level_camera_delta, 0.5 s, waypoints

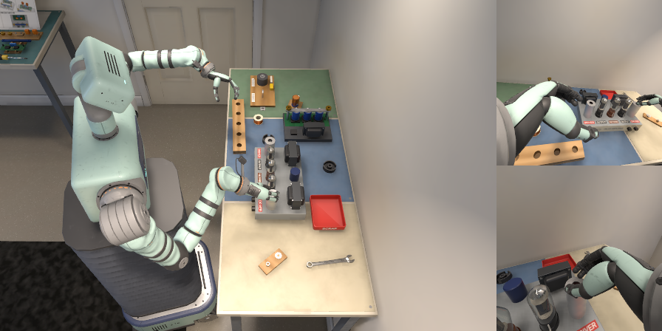R 90 1106 717, 55 69 48, 70 -6 -71, 22, tips 13 21 105, 18 56 106, 4 56 106. L -79 991 1070, 17 57 -80, -98 0 -21, 56, tips 13 -5 105, 18 -74 106, 4 -74 105. Base. Camera 1262, 0 80 60, 100 0 0

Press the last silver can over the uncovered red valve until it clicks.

R501505502467504517491t500504500i500497500m500498500 L500500500500500500500t500500500m500500500 B500500500
